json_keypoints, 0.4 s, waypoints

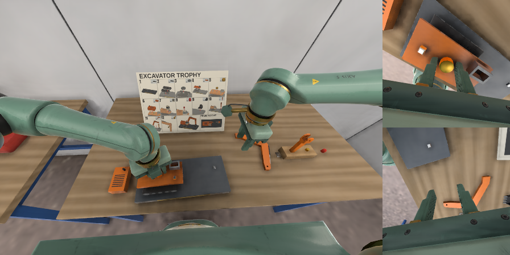R 372 -198 179, 0 0 -100, 100 0 0, 42. L 308 106 96, 0 0 -100, 41 -91 0, 34. Base. Camera 139 -4 555, 63 -3 -78, -5 -100 0
{"right": {"points": [371.7, -197.6, 298.9, 341.2, -197.9, 178.8, 402.9, -197.9, 179.0]}, "left": {"points": [308.3, 106.6, 215.6, 318.8, 81.6, 95.6, 297.0, 130.7, 95.5]}, "base": [0.0, 0.0, 0.000]}

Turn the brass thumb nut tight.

{"right": {"points": [371.9, -197.7, 298.9, 341.4, -198.0, 178.8, 403.1, -198.0, 179.0]}, "left": {"points": [308.4, 106.6, 215.7, 312.9, 97.4, 95.7, 303.0, 114.8, 95.7]}, "base": [-0.1, 0.0, 0.000]}
